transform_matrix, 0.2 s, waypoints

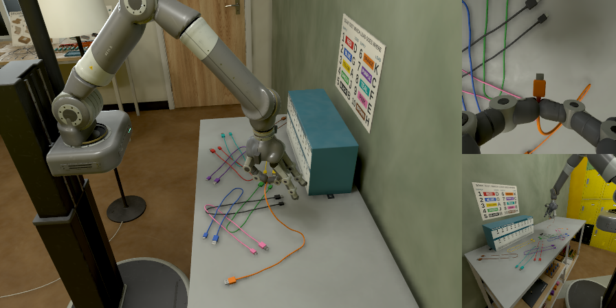R 621 -123 185, 8 6 -100, 89 -46 4, 0, tips 0 -11 159, 30 103 174, 0 9 161, -30 95 176. Base. Camera 510 -1015 893, 0 83 -55, 100 -4 -5
matrix: 0.456 0.886 0.078 0.621 0.886 -0.461 0.057 -0.123 0.086 0.043 -0.995 0.185; gripper: 0.000; thumb: 0.000 -0.011 0.159; index: 0.030 0.103 0.174; middle: 0.000 0.009 0.161; ring: -0.030 0.095 0.176
base: 0.000 0.000 0.000

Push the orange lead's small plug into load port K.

matrix: 0.587 0.802 0.113 0.627 0.800 -0.595 0.071 -0.098 0.124 0.049 -0.991 0.184; thumb: 0.000 0.005 0.148; index: 0.030 0.108 0.170; middle: 0.000 -0.017 0.142; ring: -0.030 0.095 0.177
